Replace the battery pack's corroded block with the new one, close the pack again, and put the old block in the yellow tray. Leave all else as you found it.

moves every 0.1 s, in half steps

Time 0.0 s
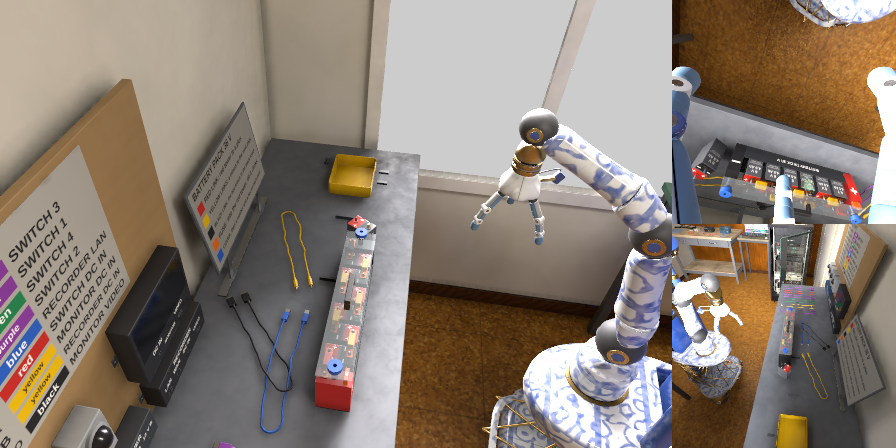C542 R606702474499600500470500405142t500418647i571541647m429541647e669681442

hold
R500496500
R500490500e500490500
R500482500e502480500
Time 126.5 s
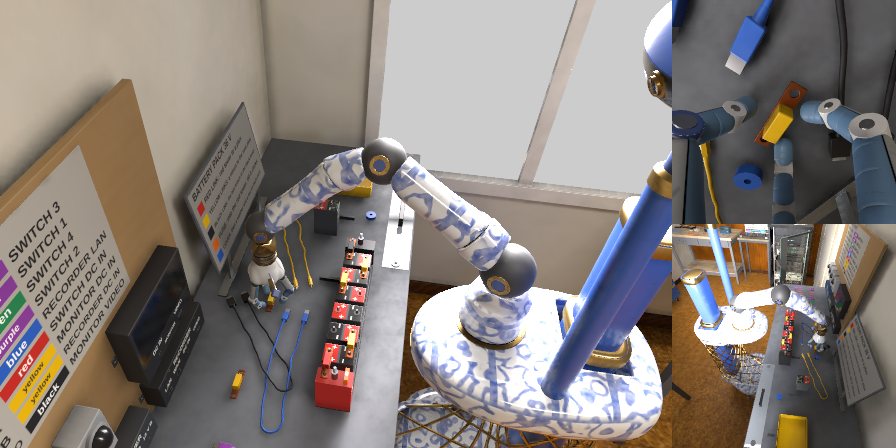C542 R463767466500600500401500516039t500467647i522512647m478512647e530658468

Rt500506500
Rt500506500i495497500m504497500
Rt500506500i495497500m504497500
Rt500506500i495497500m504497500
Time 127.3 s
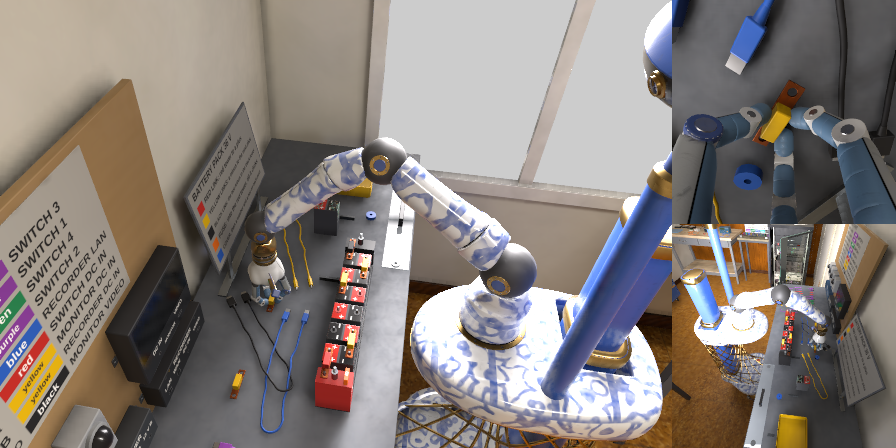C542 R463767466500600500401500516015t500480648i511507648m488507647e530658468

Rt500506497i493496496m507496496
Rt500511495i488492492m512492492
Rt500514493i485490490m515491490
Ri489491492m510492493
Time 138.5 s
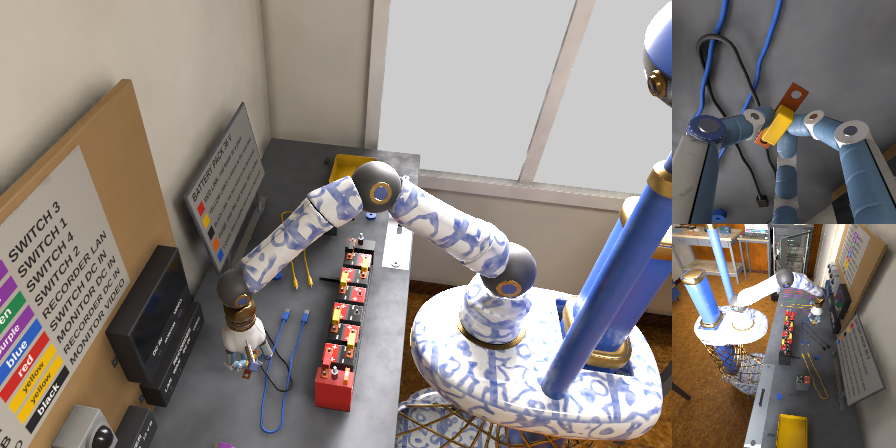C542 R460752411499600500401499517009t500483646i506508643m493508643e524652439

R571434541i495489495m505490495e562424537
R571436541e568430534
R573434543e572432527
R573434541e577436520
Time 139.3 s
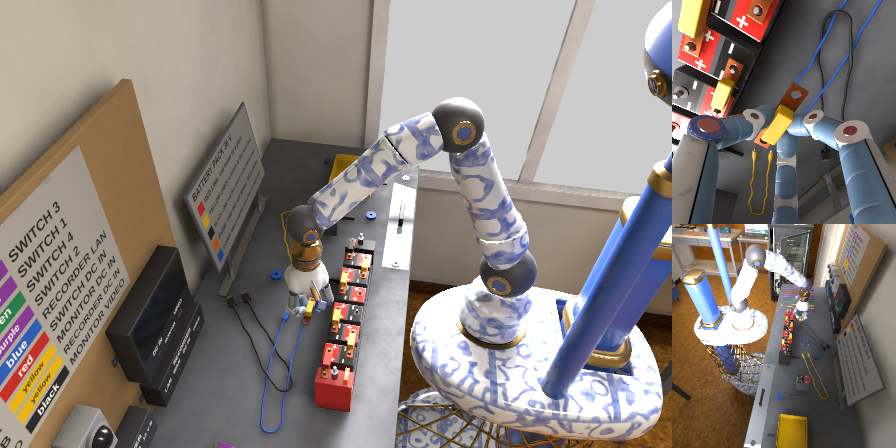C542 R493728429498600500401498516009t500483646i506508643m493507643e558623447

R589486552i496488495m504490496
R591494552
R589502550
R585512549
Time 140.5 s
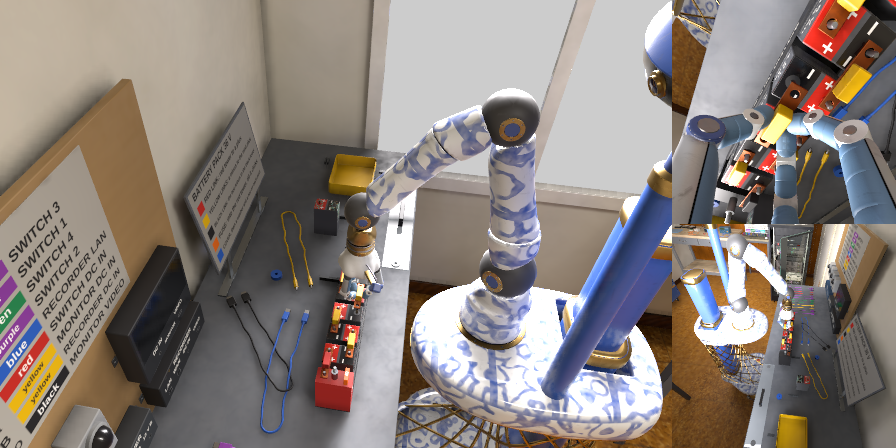C542 R518734444500600500401499516009t500482647i507507643m493507644e578615441

R500504500
R498506500497498496500i492492494m508493494
R498508500497498494500
R500508500499498494500
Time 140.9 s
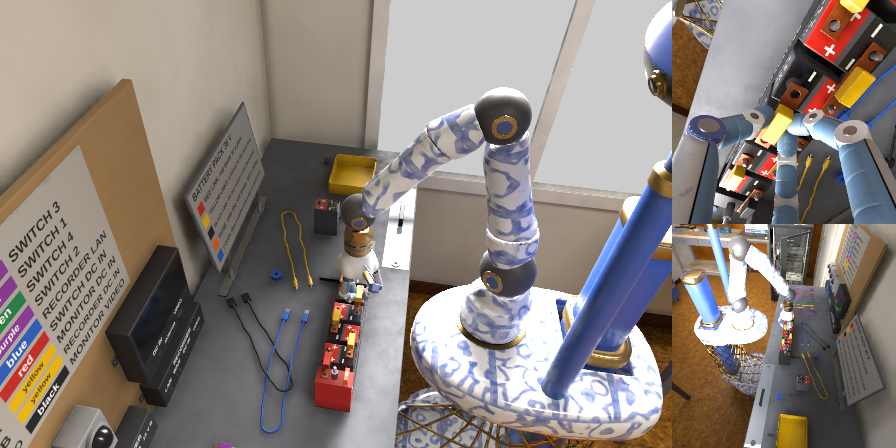C542 R518736444503600499401503515009t500483647i507507643m493507643e575616444

R500506500499498496500
R500506498497498496500
R500508500
R500508500500500500500
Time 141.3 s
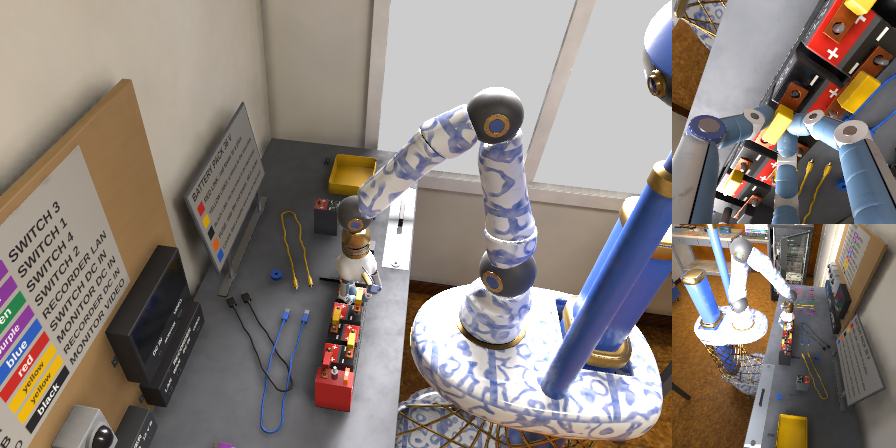C542 R518737444505600498401505514009t500483647i506507643m493507643e573617446

R500508500
R500508500
R500508500
R500508500
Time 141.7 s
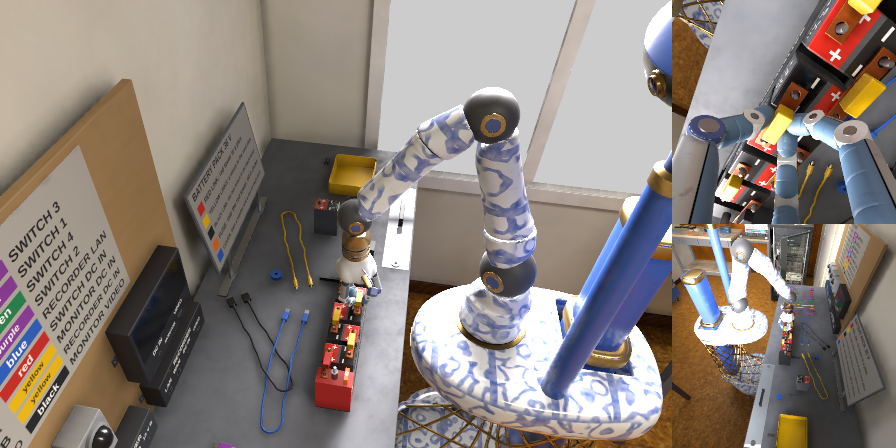C542 R518739444505600498401505514009t500483647i506507643m493507643e572618447

R500508500
R500506500
hold
hold
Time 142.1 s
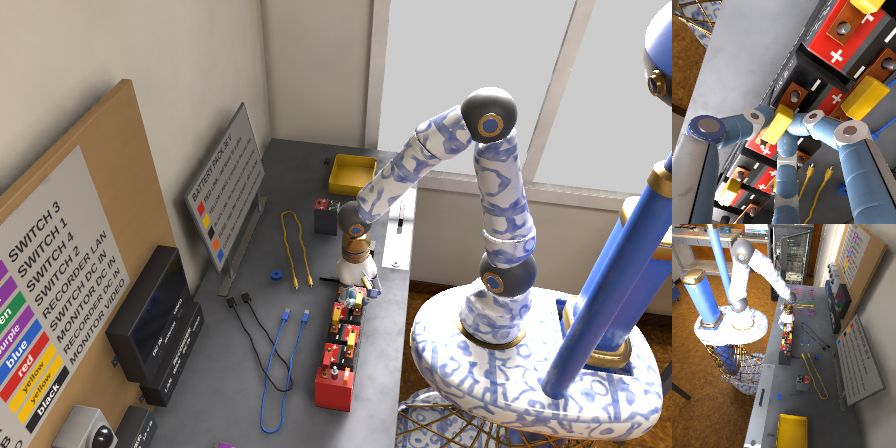C542 R518740444505600498401505514009t500483647i506507643m494507643e571618448

R500500500500500502500t500511495i494494496m505494496
Rt500504499i498498499m502498499
Rt500499500i501500500m499500500
R500500500500500498500t500499500i501500500m499501500
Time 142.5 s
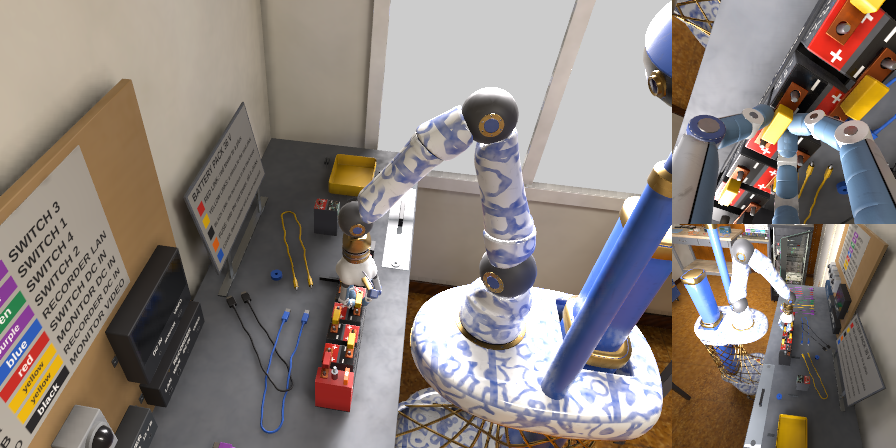C542 R518740444504600498401504514012t500481647i507508644m493508644e571618447

R500498500t500498500i502501500m498501500
R500492500t500498499i502501500m498501500
R500476500t500495500i507503501m493503501
R503458506t500490499i514506502m486505502
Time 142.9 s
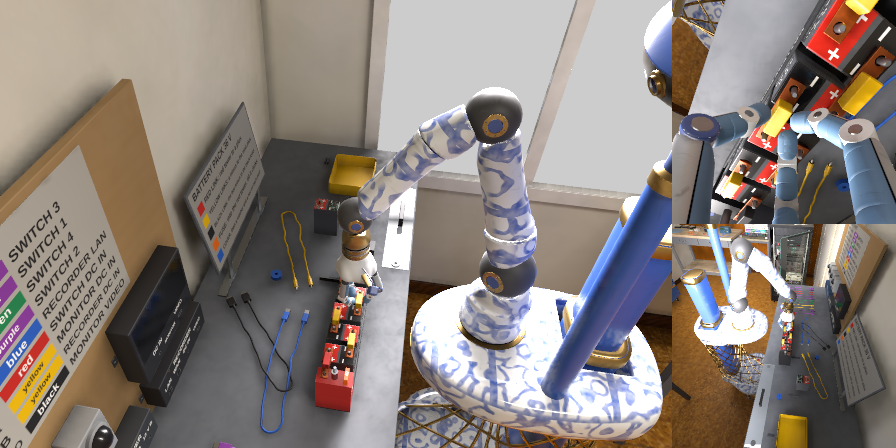C542 R518737444505600498401505514020t500477647i511510644m488510644e572617446

R512446528t500486500i519508503m481508503
R523444555t500484500i520509502m480509502
R533458577500502500500t500483500i520509501m481510501
R539474588t500482500i519510500m481510500
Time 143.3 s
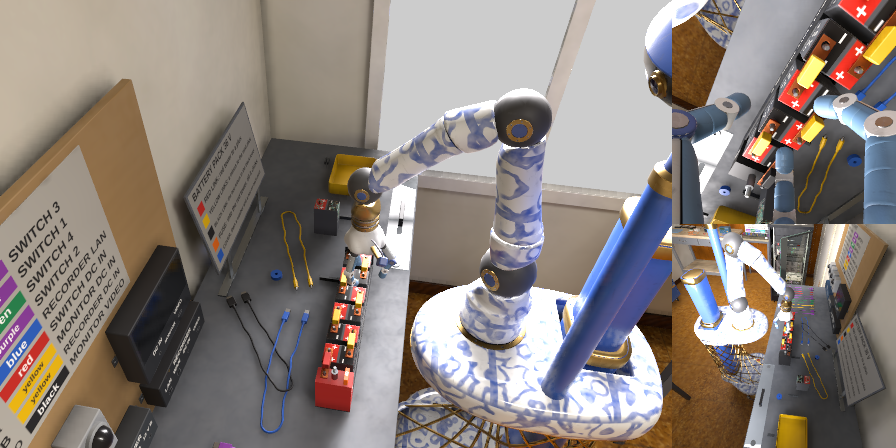C542 R524727457504600498401504515066t500457647i535520647m466521647e582614440

R540484592500500500500t500482500i518510500m482510500
R541490594t500482500i517510500m482509500
R541496594502500502500t500482500i517509500m483509500
R543500596t500488500
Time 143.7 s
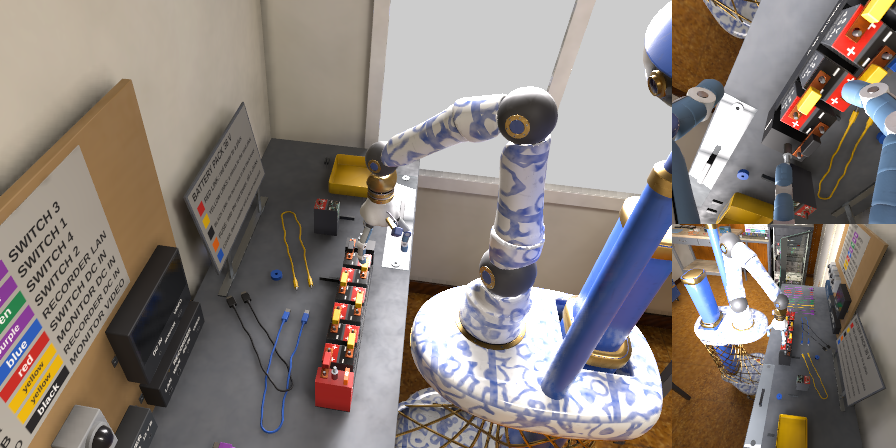C542 R532725478503600498401503515114t500434647i556532647m444532647e585614441

R543500594
R541500596502502500500
R541502596e507510548
R541504596
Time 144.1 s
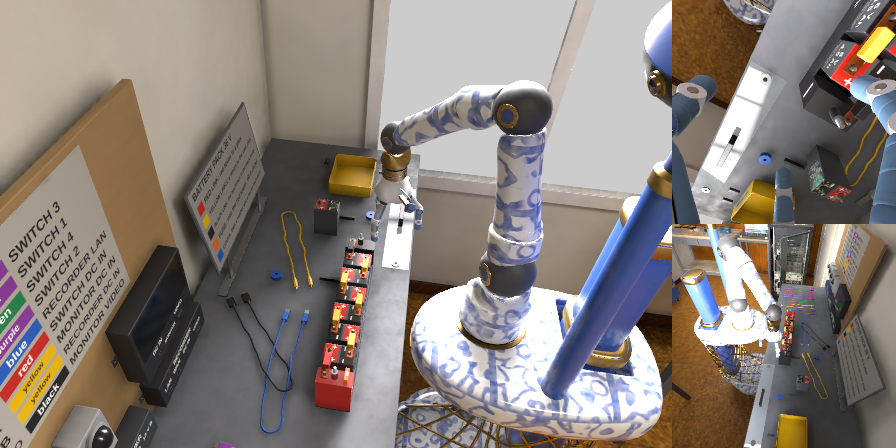C542 R541725498502600498401503516122t500431647i559534647m441534647e585616449

R541506596502500502500
R541510596
R540522592
R537534588502502500500
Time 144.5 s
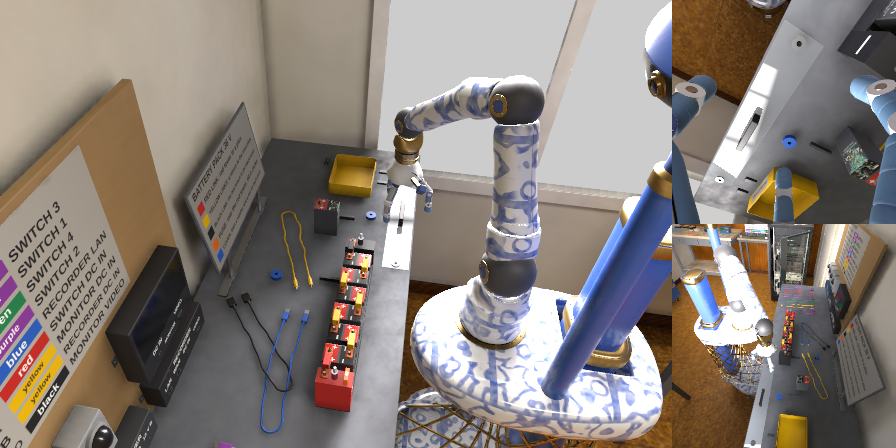C542 R550728519501600498401502516122t500431647i559534647m441534647e587619462

R535544587
R535552585504500501500
R534556581
R534556581
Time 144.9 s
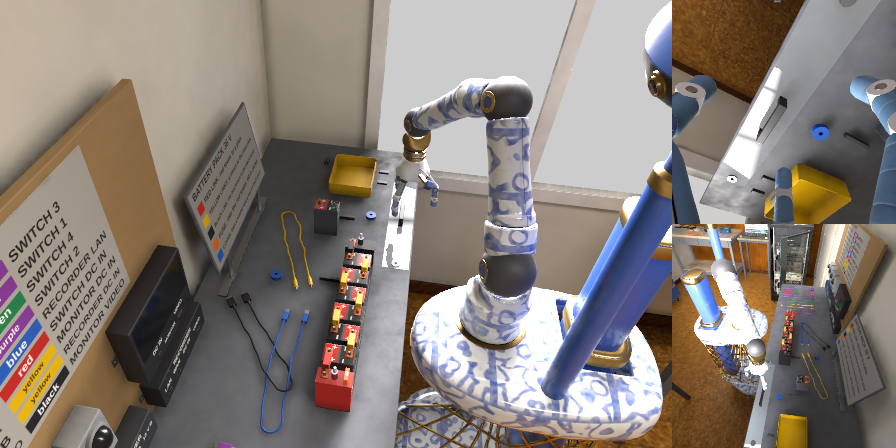C542 R558739537501600499401501516122t500431647i559534647m441534647e588627477

R532554579502502502500
R531554574
R520546549e511540547
R509536527
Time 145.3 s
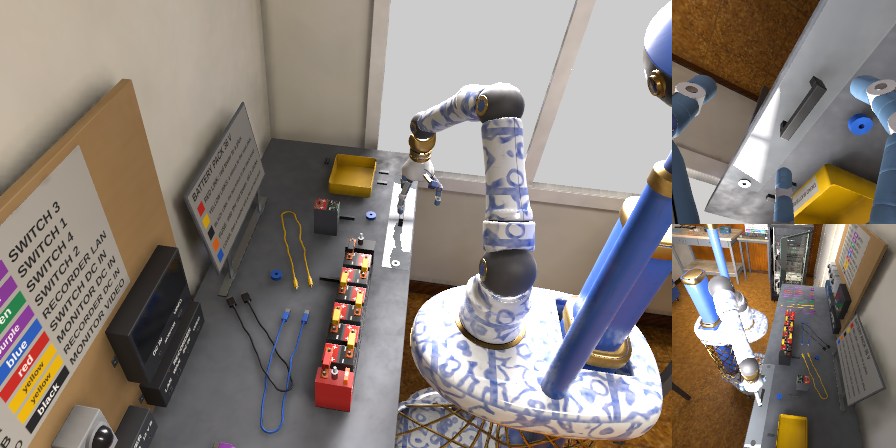C542 R563749550500600499401500517122t500431647i559534647m441534647e590637490

R502520512
R501506504
hold
hold
R498514500
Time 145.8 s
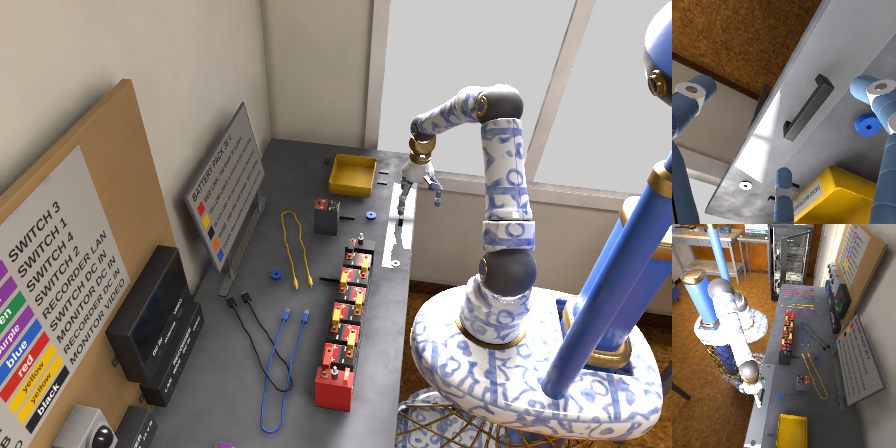C542 R564751551500600500401500517122t500431647i559534647m441534647e590639492

R496528501
R496542501
R496548501
R498542498
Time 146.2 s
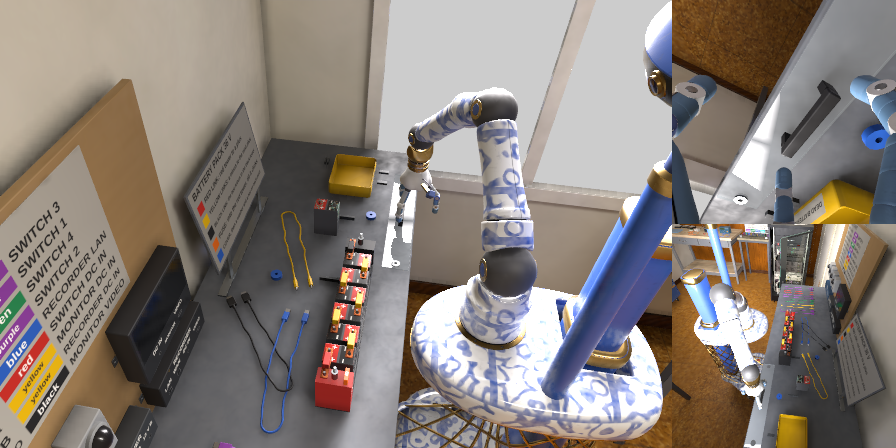C542 R563759552500600500401500517122t500431647i559534647m441534647e589643496

R500530500
R502514500
hold
hold
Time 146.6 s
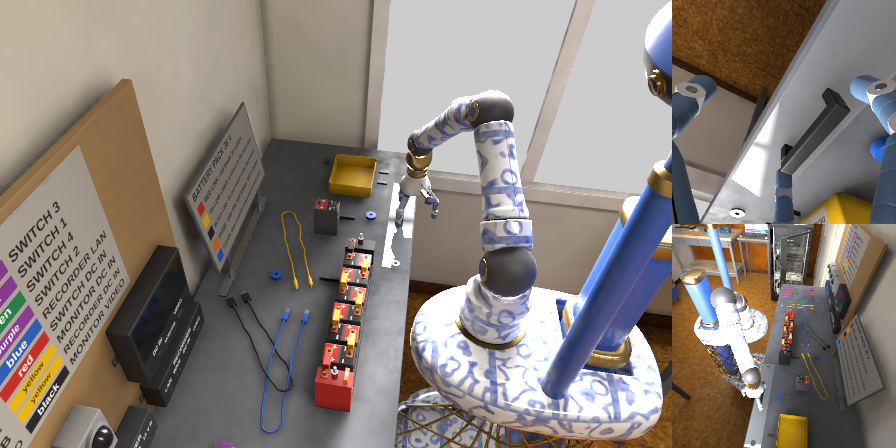C542 R563763552500600500401500517122t500431647i559534647m441534647e588645497

hold
Rt500502500i486493502m514492502
hold
Ri486492501m514492501
Ri486492500m514492500
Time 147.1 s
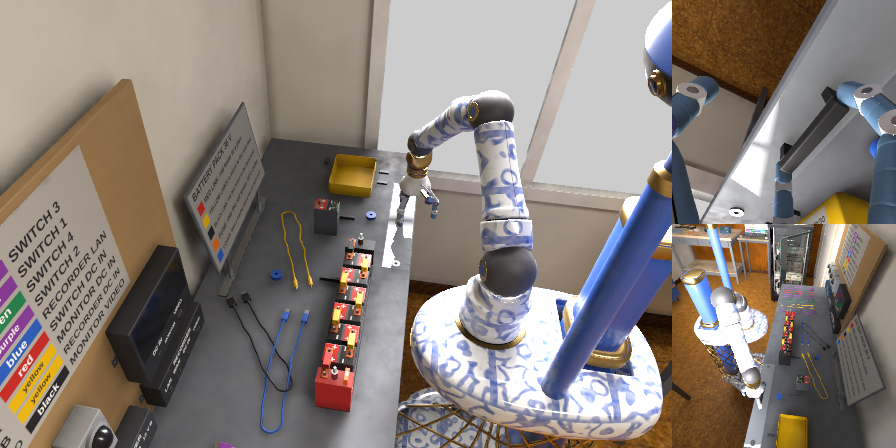C542 R563763552500600500401500517106t500432647i550528648m450528648e588645497

Ri486493500m514494500
Ri486495500
Ri487498500m513498500
hold
hold
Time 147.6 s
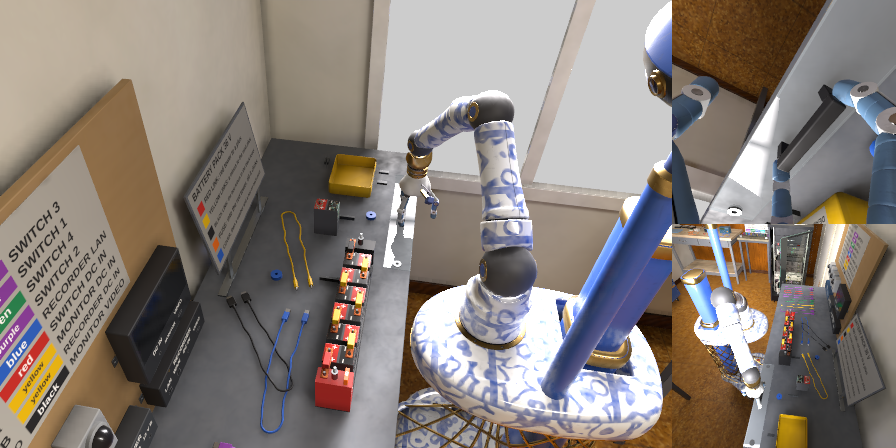C542 R563763552500600500401500517103t500433647i550525649m450525648e588645497

R500478500
R500452500
R500424500
R500404500
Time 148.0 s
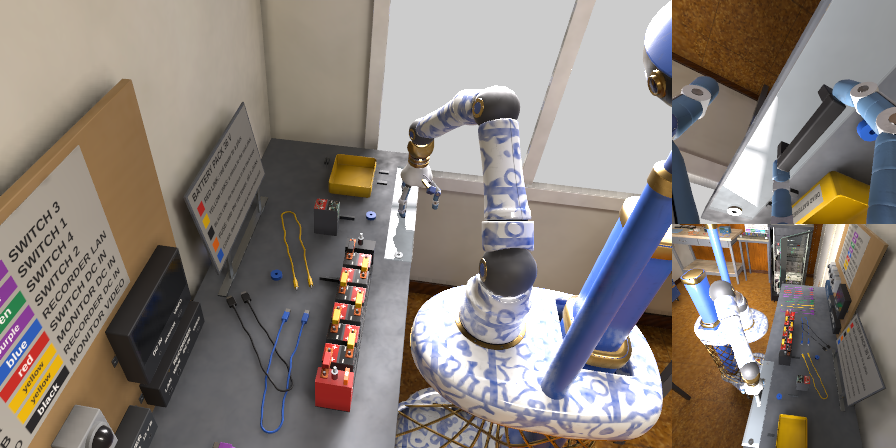C542 R563751552500600500401500517103t500433647i550525649m450525648e589641493

R500392500
R498390500
R493392495
R483398485
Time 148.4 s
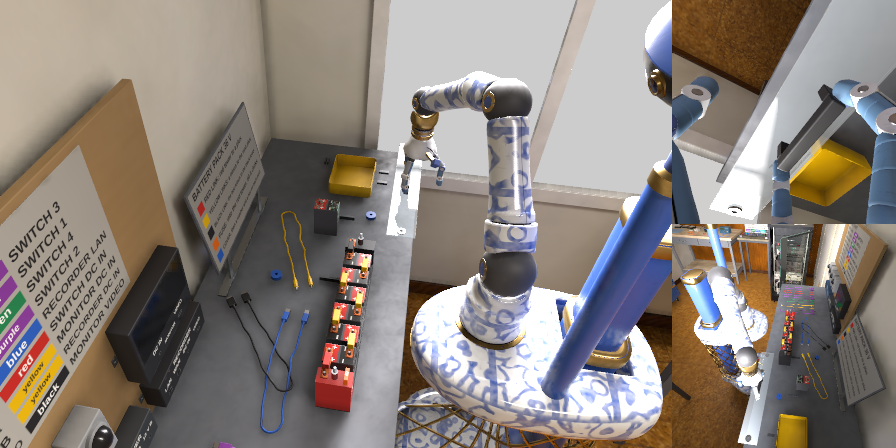C542 R562728551500600500401500517103t500433647i550525649m450525648e590631483

R464422462
R446448441
R437472427
R433490417
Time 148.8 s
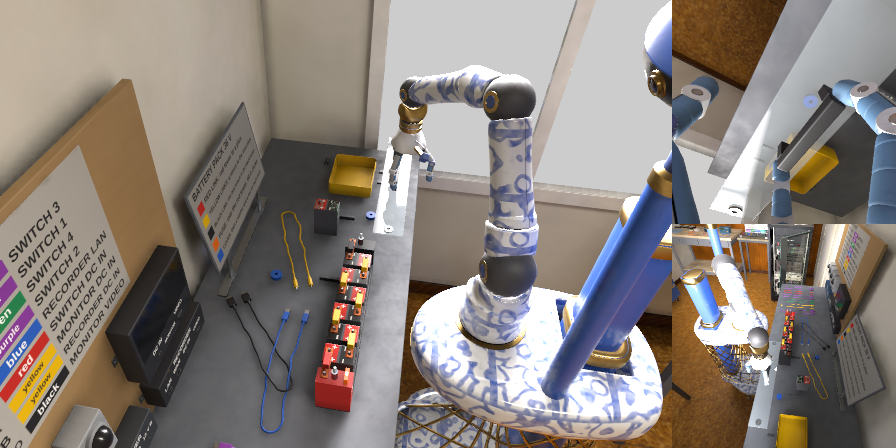C542 R551718537500600500401500517103t500433647i550525649m450525648e587624473

R436498413
R438500410
R444498409
R448498410e496484458
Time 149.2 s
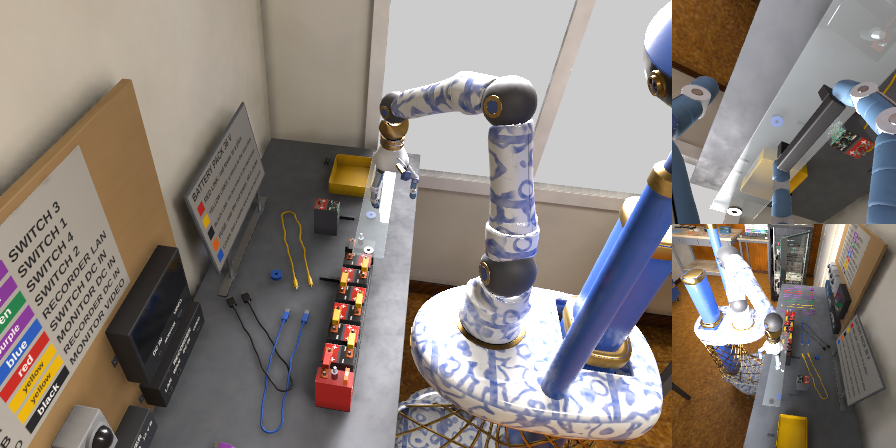C542 R538718518500600500401500517103t500433647i550525649m450525648e584620462

R449498404e498486458
R453498403
R458498400
R464498399
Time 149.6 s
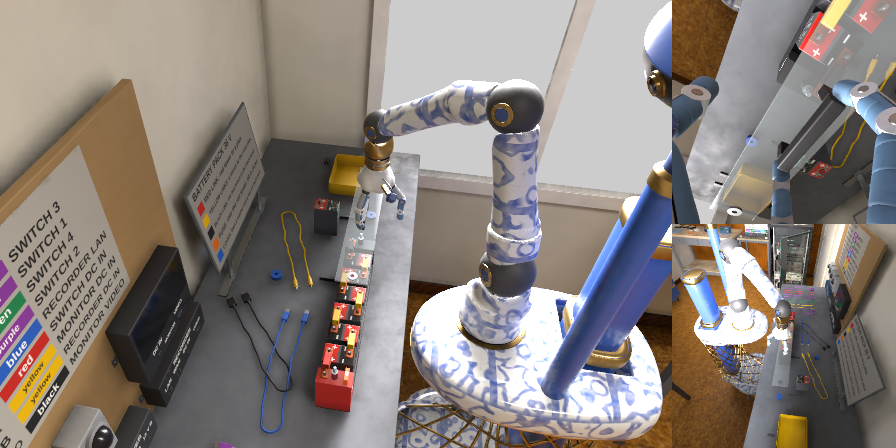C542 R528719496500600500401500517103t500433647i550525649m450525648e583617452

R468498398
R470498398
R476498397
R482498396
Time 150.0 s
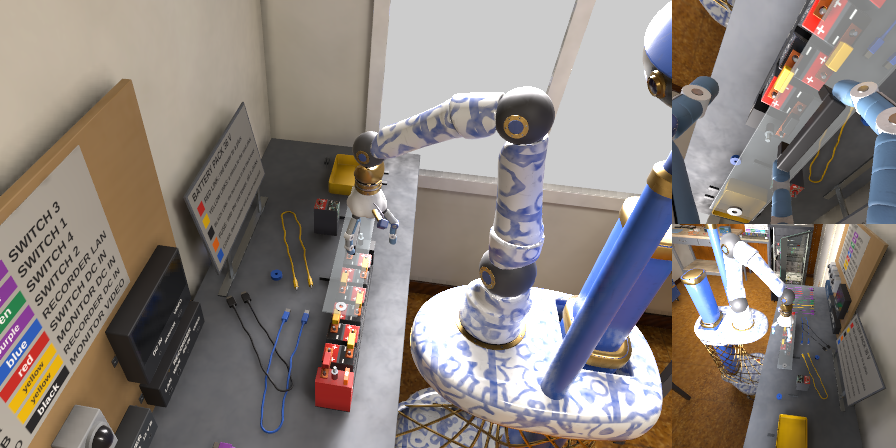C542 R522718473500600500401500517103t500433647i550525649m450525648e584614442

R486498395
R488498396
R490502396
R492508404
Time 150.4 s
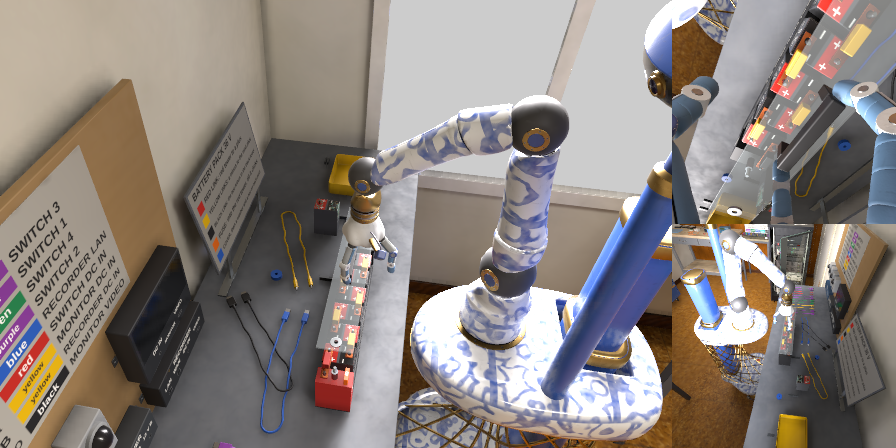C542 R520719450500600500401500517103t500433647i550525649m450525648e586613433

R496520438
R499528472
R498520492
R498506498500498502500
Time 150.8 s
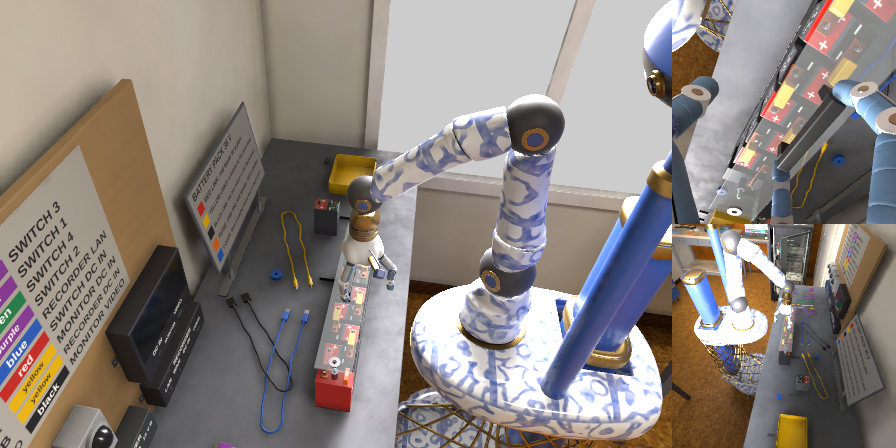C542 R520724444500600500401500517103t500433647i550525649m450525648e585614433

hold
hold
R500508502
R500516502
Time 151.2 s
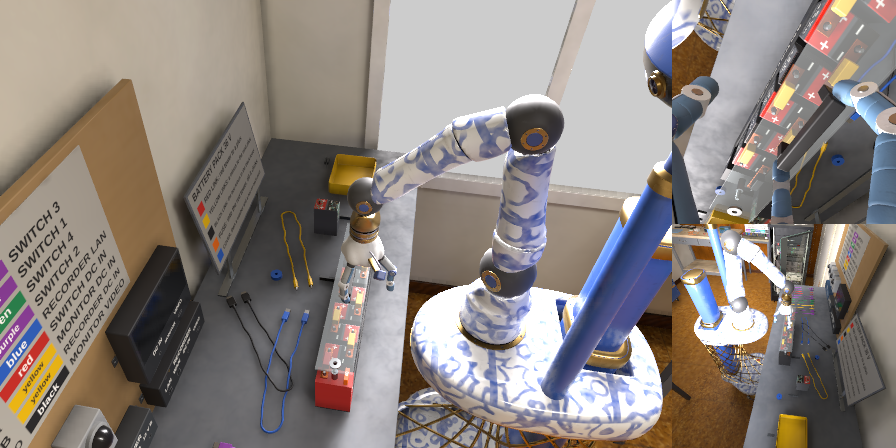C542 R520725444500600500401500516103t500433647i550525649m450525648e585614433

hold
R500502502
R500498500500500500500
hold
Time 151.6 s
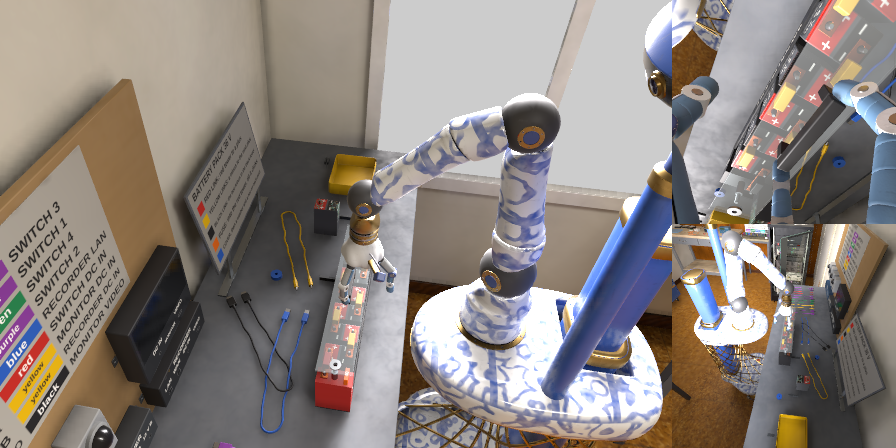C542 R520726444500600500401500516103t500433647i550525649m450525648e584614435

hold
hold
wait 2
R500500502
R500504502500502500500
